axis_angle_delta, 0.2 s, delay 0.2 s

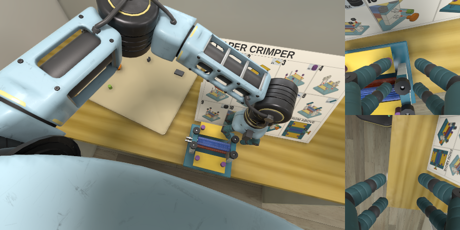R 323 -343 305, 0 0 -100, 97 24 0, 40, tips 19 -28 131, 19 28 131, -19 28 131, -19 -28 132. L 355 -113 100, 8 -1 -100, -8 -100 0, 29, tips 19 23 131, 19 -22 131, -19 -22 131, -19 23 131. Base. Head 19 63. Camera 112 18 598, 43 15 -89, 33 -94 0

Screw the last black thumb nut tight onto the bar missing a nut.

right position: 0.0 0.0 0.0; gripper: 4.0; index: 0.0 0.0 0.0; middle: 0.0 0.0 0.0; ring: 0.0 0.0 0.0
left position: -0.9 1.7 0.0; rotation: 0.00 -0.01 1.00 64.8; gripper: 2.1; thumb: 0.0 -0.6 0.0; index: 0.0 0.6 0.0; middle: 0.0 0.4 0.0; ring: 0.0 -0.5 0.0
base: 0.0 0.0 0.0
